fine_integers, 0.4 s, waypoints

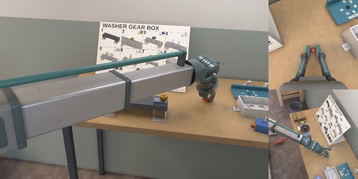R 832 -678 26, 57 -24 -79, -39 -92 0, 16. Camera -53 -495 507, 87 13 -47, 16 -99 2
83170,-67793,2557,27960,-5718,9612,1617

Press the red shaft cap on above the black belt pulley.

80708,-62312,7312,28053,-5484,9649,0
